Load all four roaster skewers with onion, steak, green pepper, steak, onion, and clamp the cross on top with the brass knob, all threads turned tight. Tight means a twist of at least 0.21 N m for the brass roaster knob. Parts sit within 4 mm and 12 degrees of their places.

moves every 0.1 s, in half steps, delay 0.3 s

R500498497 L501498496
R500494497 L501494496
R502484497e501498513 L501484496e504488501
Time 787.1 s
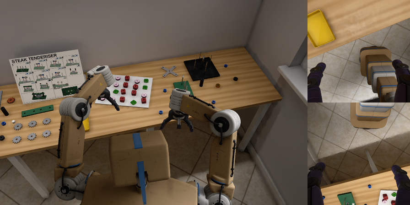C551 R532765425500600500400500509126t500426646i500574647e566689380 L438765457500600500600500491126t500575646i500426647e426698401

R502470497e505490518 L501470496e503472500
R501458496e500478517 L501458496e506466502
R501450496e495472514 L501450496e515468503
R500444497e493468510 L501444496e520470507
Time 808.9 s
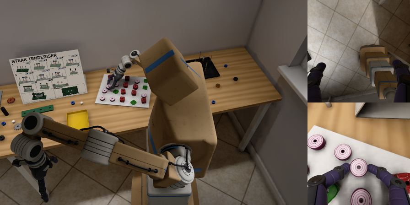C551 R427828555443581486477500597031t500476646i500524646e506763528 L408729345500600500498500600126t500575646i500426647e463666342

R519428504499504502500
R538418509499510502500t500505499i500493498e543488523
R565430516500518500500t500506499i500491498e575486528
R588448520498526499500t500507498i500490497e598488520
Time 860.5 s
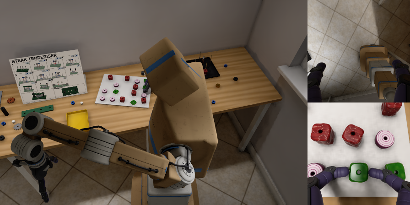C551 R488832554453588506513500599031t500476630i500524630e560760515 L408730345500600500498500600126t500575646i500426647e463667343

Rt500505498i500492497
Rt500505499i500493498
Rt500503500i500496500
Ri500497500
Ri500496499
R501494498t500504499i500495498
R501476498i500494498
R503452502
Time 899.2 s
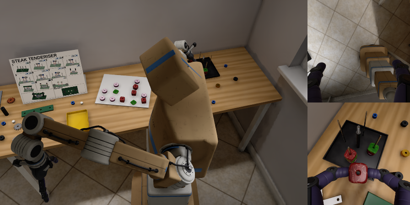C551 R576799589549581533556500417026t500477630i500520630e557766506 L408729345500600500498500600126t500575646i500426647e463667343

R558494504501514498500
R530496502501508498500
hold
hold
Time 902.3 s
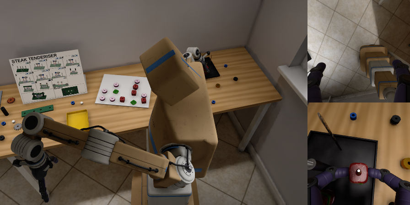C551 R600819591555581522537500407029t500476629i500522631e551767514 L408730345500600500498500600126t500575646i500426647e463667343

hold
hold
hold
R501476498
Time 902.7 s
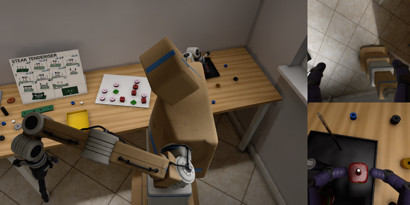C551 R599819591555581522537500407038t500472630i500527631e551767513 L408730345500600500498500600126t500575646i500426647e463667343

R501450498
R504424498
R497410498500498500500t500498500i500501500
R468420497499490502500
R436446494499480502500
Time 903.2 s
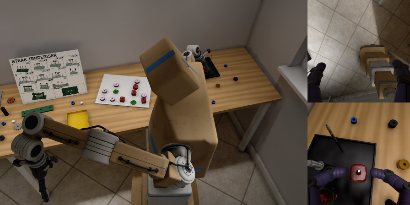C551 R599812591555581522537500407038t500472630i500527631e552766513 L408730345500600500498500600126t500575646i500426647e463667343

R414474491499474502500
R400496489498472503500
R394506487498470503500
R397508487498470503500e489516473
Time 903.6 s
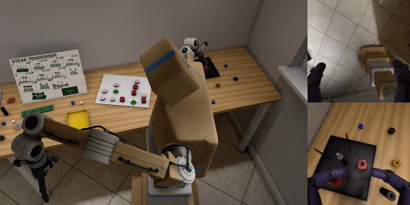C551 R587798590551581529549500413041t500471630i500528631e557765509 L408730345500600500498500600126t500575646i500426647e463667343

R397512484498472503500e489516478
R396512481498472503500
R394512480498470503500
R394514480497470505500
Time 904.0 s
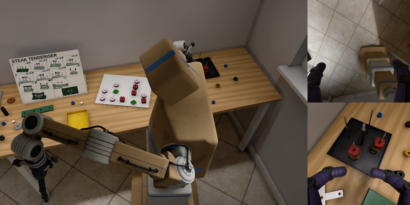C551 R564800588543582538567500425041t500471630i500528631e556768503 L408730345500600500498500600126t500575646i500426647e463667343

R396514481497472505500
R394514480498472503500
R398512478498472503500
R397510477498472503500
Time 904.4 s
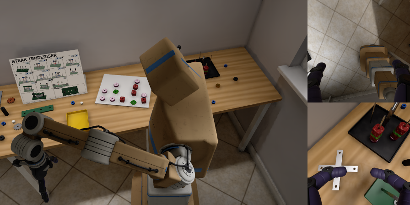C551 R541803584533583545581500441041t500471630i500528631e555770502 L408730345500600500498500600126t500575646i500426647e463667343

R398510475498474503500
R396508474498476503500
R395506473496476502500
R397504472496476502500
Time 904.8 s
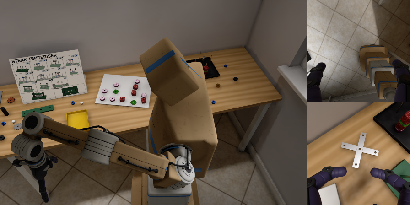C551 R518806580523584549591500458041t500471630i500528631e553769506 L408729345500600500498500600126t500575646i500426647e463667343

R395502468496476502500
R398502468496478502500
R399500466498478503500
R398498465498480503500
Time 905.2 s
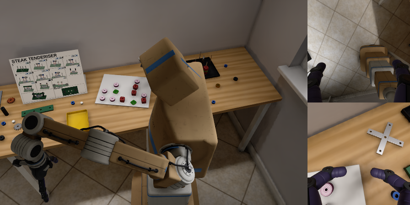C551 R495808574514585551597499475041t500471630i500528631e546769514 L408729345500600500498500600126t500575646i500426647e463667343

R399496463496480502500
R399496463496480502500
R401498463496482502500
R400498462496482502500
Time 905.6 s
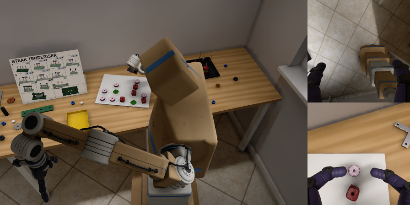C551 R472809567506586551599499490041t500471630i500528631e533769520 L408729345500600500498500600126t500575646i500426647e463667343

R401500460496482502500
R402502458496484502500
R402504456496486502500
R404508455498488503500
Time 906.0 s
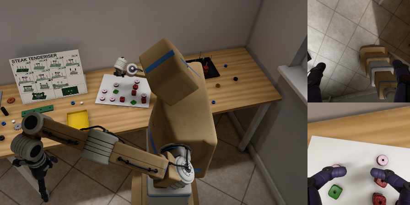C551 R450809559499587549600499503041t500471630i500528631e517770521 L408729345500600500498500600126t500575646i500426647e463667343

R409520456499490502500
R424530462497494500500
R447538471496496502500
R475540483498496503500e470502469
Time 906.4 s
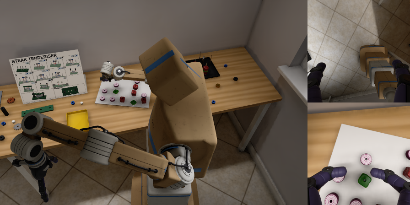C551 R431812551495588548599499511041t500471630i500528631e503769518 L408729345500600500498500600126t500575646i500426647e463667343

R494526491
R502506497
hold
hold
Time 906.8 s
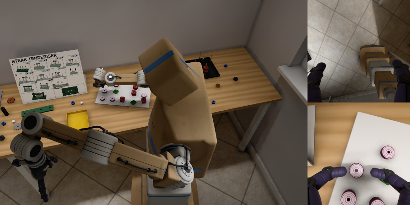C551 R421820546494589546599500514041t500471630i500528631e491768512 L408729345500600500498500600126t500575646i500426647e463666342

R498512499
R497528498
R498536499
R501538498
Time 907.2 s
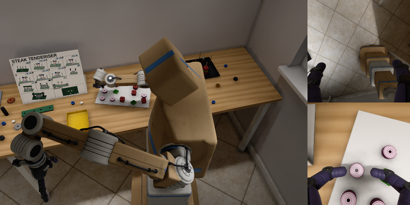C551 R420822546494588546599500514041t500471630i500528631e491768511 L408729345500600500498500600126t500575646i500426647e463666342

R502530497
R502518497
R501508498
hold
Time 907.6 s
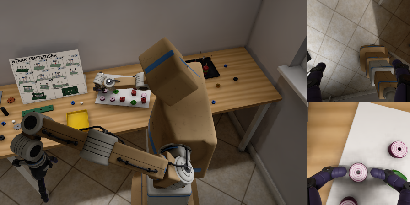C551 R420830546494589546599500513041t500471630i500528631e490769508 L408729345500600500498500600126t500575646i500426647e463666342

hold
Rt500506500i500495500
hold
Rt500505500i500495500
Rt500498500i500499500
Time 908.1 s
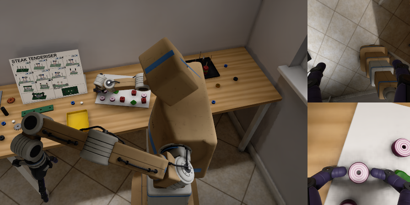C551 R420832546494588546599500514041t500471630i500528631e489769507 L408729345500600500498500600126t500575646i500426647e463666342

Rt500500499i500496499
Rt500503498i500493497
Rt500505497i500491496
Rt500504498i500494497
Rt500503499i500496499
Rt500502500i500497500
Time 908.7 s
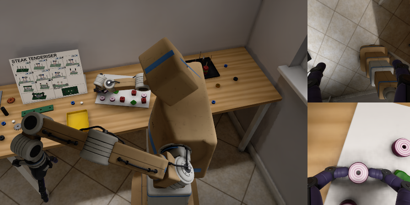C551 R420832546494588546599500514030t500475629i500523629e489769507 L408729345500600500498500600126t500575646i500426647e463666342

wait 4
R504494498
hold
hold
hold
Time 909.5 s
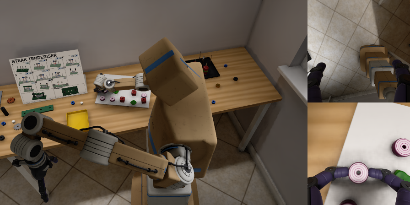C551 R420832546493588546599500514031t500475630i500523630e489769507 L408729345500600500498500600126t500575646i500426647e463666342

R501474498
R503450500
R517430504
R535422510500502500500t500503499i500495498
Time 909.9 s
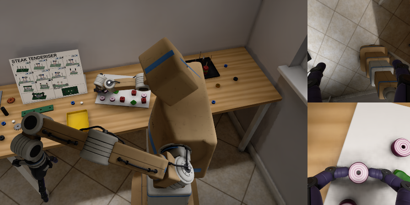C551 R420830546493588546599500514031t500475630i500523630e490769508 L408729345500600500498500600126t500575646i500426647e463666342

R559430520500504500500t500504499i500494498
R584448530501504498500i500493497
R598464532501504498500t500505498i500492497
R602474532500506497500i500491496
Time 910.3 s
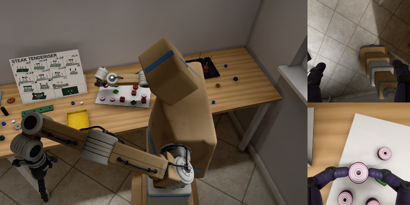C551 R427815548493588546599501513031t500476630i500523630e497769516 L408729345500600500498500600126t500575646i500426647e463666342

R602482535500506497500
R600488535501506498500t500506498i500491496
R601490534
R605492534501504498500i500491497
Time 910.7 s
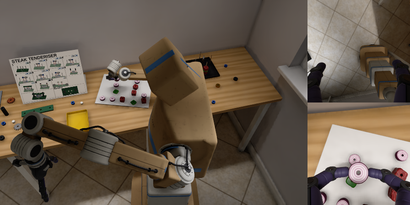C551 R445810555494588546599501510030t500476630i500522630e511769521 L408729345500600500498500600126t500575646i500426647e463666342

R607496536501506498500
R604498536501506498500
R604498536501506498500
R604496536501506498500
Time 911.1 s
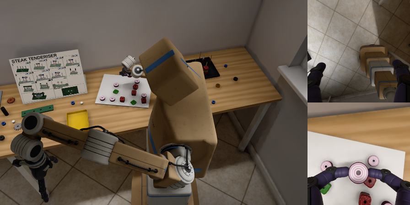C551 R469808563496588547600501507030t500476630i500522630e533770518 L408729345500600500498500600126t500575646i500426647e463667342

R604494536501506498500
R606492537
R604492536502506497500
R604490536
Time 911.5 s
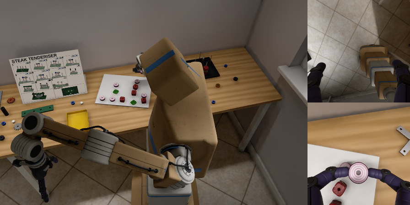C551 R491808571497589546600501504030t500476630i500522630e541774505 L408729345500600500498500600126t500575646i500426647e463667343

R604488536502506497500
R605490534501506498500
R605488534501506498500
R605486534
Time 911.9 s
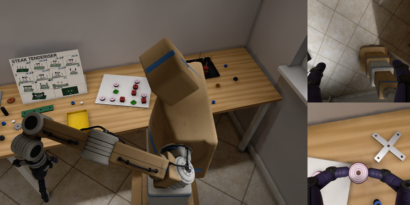C551 R513805579499588547600501501030t500476630i500522630e534779496 L408729345500600500498500600126t500575646i500426647e463667343

R605486534502506497500
R604488533500506497500
R606488533500506497500
R606488533
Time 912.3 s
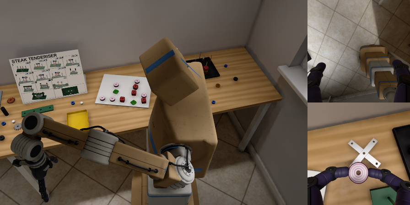C551 R534803587500588547600501498030t500476630i500522630e524779501 L408729345500600500498500600126t500575646i500426647e463667343

R604490533501506498500
R602492532
R600492531500506497500
R593492528
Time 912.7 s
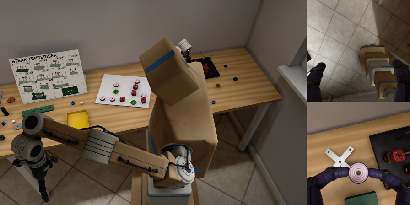C551 R556801594502588547600501495030t500476630i500522630e524773515 L408729345500600500498500600126t500575646i500426647e463667343

R578494525500504497500
R555498516
R531498507500502500500
hold
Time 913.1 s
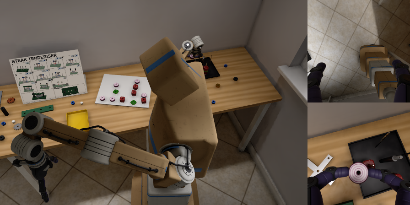C551 R575800601503588547600500492030t500476630i500522630e531765526 L408729345500600500498500600126t500575646i500426647e463667343

Rt500505498i500492497
Rt500503499i500495498
Ri500496499
hold
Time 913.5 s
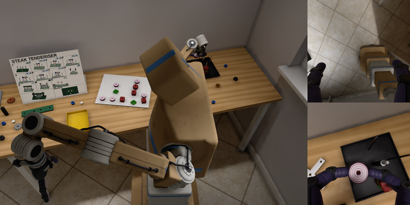C551 R579800602504588547600501491030t500476630i500522630e533763528 L408730345500600500498500600126t500575646i500426647e463667343

Rt500503499
R501500498
hold
hold
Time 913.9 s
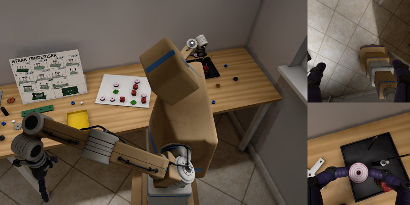C551 R579800602504588547600500491030t500476630i500523631e533763528 L408730345500600500498500600126t500575646i500426647e463667343

hold
R504498498
R507500497
R507506497
R504512498
R501518498
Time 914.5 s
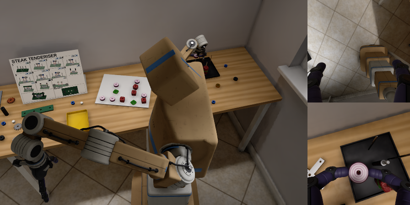C551 R579800602504588547600500491031t500476630i500523631e533763528 L408730345500600500498500600126t500575646i500426647e463667343

R500524497
R501536498
R502544497
R501540498i500494498
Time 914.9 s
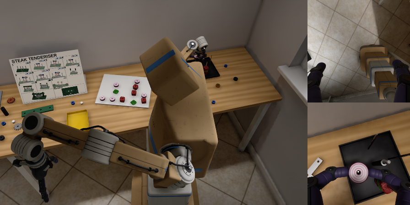C551 R580803602504588547600501491031t500476630i500523631e532763529 L408729345500600500498500600126t500575646i500426647e463667343

R501528498i500495498
R502512497t500501500i500498500
Rt500499500i500501500
R503498500t500497500i500503500
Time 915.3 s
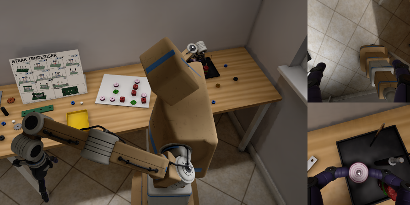C551 R580813602503588547600501491031t500476630i500523631e530763529 L408730345500600500498500600126t500575646i500426647e463667343

R503498500t500495500i500505500
hold
Rt500498500
hold
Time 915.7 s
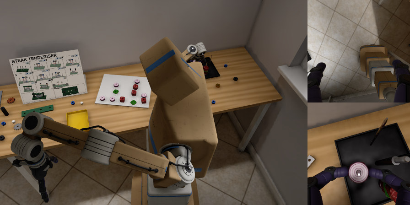C551 R580814602504588547600500491035t500473630i500525631e530763529 L408730345500600500498500600126t500575646i500426647e463667343

hold
hold
R501474498
R500448497
R492424497
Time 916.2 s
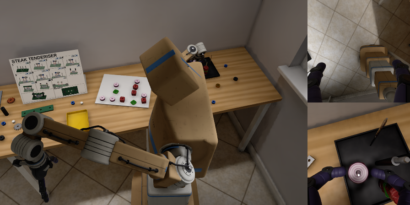C551 R580814602504588547600500491041t500470630i500529631e530763529 L408730345500600500498500600126t500575646i500426647e463667343

R477416494501502498500
R444446485503504500500
R412478480504504501500
R394496477503500502500
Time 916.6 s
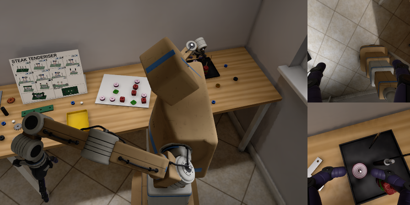C551 R577800602505588547600499490041t500470630i500529631e531764527 L408729345500600500498500600126t500575646i500426647e463667343

R393502474503496502500
R394502470503492502500
R396502467502486501500
R395500466500484503500e489522446
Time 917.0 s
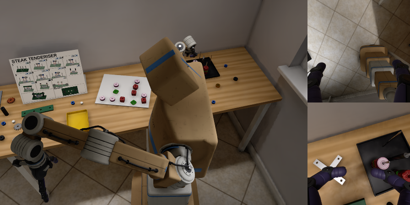C551 R556798597506587550599499490041t500470630i500529631e526773515 L408730345500600500498500600126t500575646i500426647e463667343

R399498466500482503500e492518453
R399498463500480503500e499514460
R397500462500478503500
R395498461499478502500
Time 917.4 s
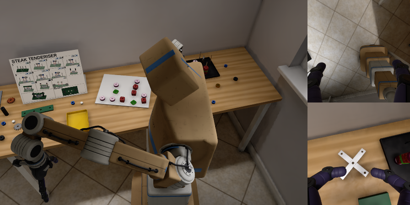C551 R533798591501586551600499500041t500470630i500529631e525778504 L408729345500600500498500600126t500575646i500426647e463667343

R399496459499478502500
R399498456499476502500
R401498457499478502500
R400496455499478502500
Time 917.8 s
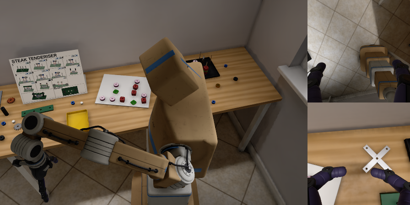C551 R510798582493586550599499515041t500470630i500529631e529779498 L408729345500600500498500600126t500575646i500426647e463667343

R404496452496476502500
R402496448496476502500
R403496450496478502500
R405496448496478499500
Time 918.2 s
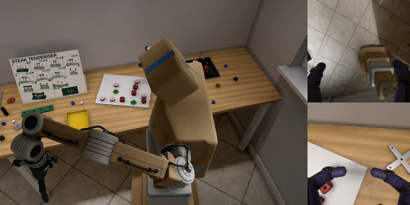C551 R488799573485587547595499531041t500470630i500529631e532779499 L408729345500600500498500600126t500575646i500426647e463667343

R404496445494478498500
R405498444494478498500
R408500443494480501500
R408502440494482501500
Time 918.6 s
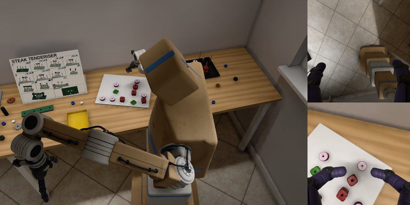C551 R467799562479588542589499546041t500470630i500529631e529777505 L408729345500600500498500600126t500575646i500426647e463667343

R408506440494484498500
R408512440492488497500
R410518440492494497500
R416528439494500498500
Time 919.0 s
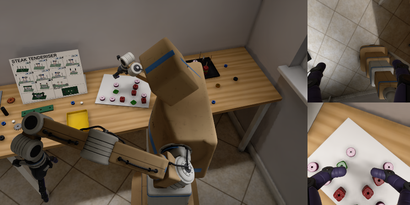C551 R449800551476590536583500556041t500470630i500529631e521776508 L408729345500600500498500600126t500575646i500426647e463667343

R421538438494506498500
R428548442494510498500
R439554450494510498500
R461556465496506499500
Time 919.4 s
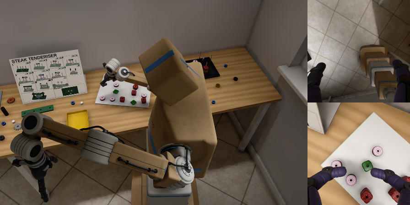C551 R430806538478592532582499558041t500470630i500529631e507774510 L408729345500600500498500600126t500575646i500426647e463667343

R483546483497502500500
R496528492
hold
R502498497
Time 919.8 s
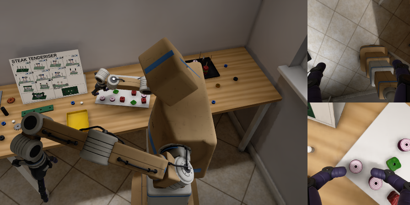C551 R419818529483594530585499553041t500470630i500529631e496773505 L408729345500600500498500600126t500575646i500426647e463667343

hold
R501496498
R501488498497500498500
R503478500491500496500
R502480501487500494500
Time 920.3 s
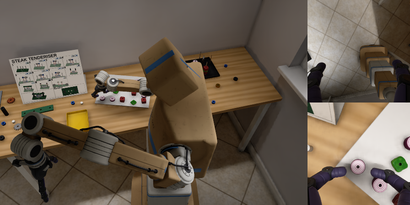C551 R418821528482594529585500553041t500470630i500529631e495774502 L408729345500600500498500600126t500575646i500426647e463667343

R502488501487500491500
R500504500490500493500
R501516498
R504514498
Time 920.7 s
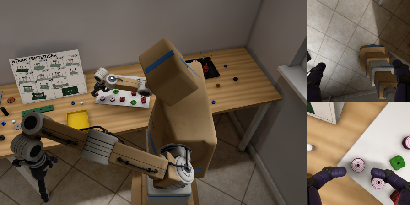C551 R418818529486596522585500553041t500470630i500529631e491772501 L408729345500600500498500600126t500575646i500426647e463667343

R504504498500500500500
hold
hold
hold
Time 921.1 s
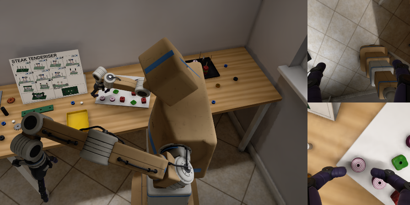C551 R418821529488597519585500553041t500470630i500529631e490772500 L408729345500600500498500600126t500575646i500426647e463666342

hold
R503494500
hold
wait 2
R500510500
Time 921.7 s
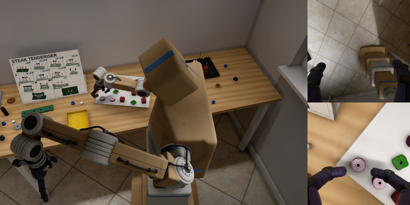C551 R418821529488597519585500553041t500470630i500529631e490772500 L408729345500600500498500600126t500575646i500426647e463666343

R498526499
R500538497
R501540498
R503532500
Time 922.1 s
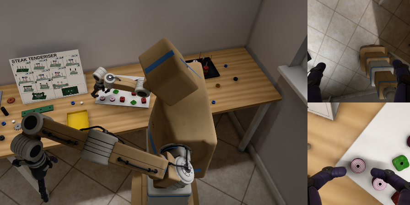C551 R418824529488597519585500553041t500470630i500529631e490772499 L408729345500600500498500600126t500575646i500426647e463666343

R503520500
R503508500
hold
hold
